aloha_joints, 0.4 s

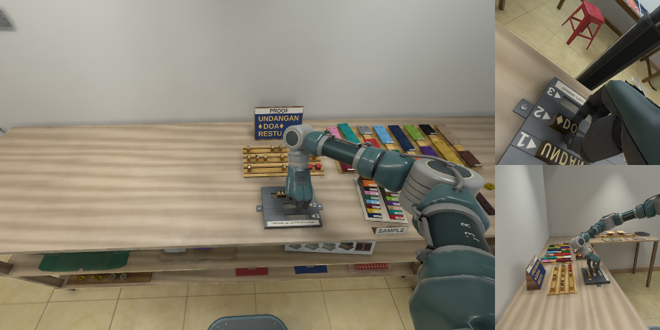R joints 65 38 -86 77 97 -103 -138, 456 -192 33, -1 -1 -100, -100 2 1, 5, tips 15 33 124, 15 62 125, 7 45 63, -10 43 56, -22 41 51. Torso joints 736. Base. Camera 130 -8 651, 62 -3 -78, -5 -100 0
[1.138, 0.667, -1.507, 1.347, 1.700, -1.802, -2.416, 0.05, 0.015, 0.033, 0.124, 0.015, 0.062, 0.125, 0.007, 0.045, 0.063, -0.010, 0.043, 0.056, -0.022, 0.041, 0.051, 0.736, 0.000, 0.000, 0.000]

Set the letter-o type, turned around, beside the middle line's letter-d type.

[1.137, 0.667, -1.508, 1.346, 1.696, -1.800, -2.418, 0.08, 0.015, 0.031, 0.124, 0.015, 0.063, 0.125, 0.007, 0.045, 0.063, -0.010, 0.043, 0.055, -0.021, 0.041, 0.051, 0.736, 0.000, 0.000, 0.000]
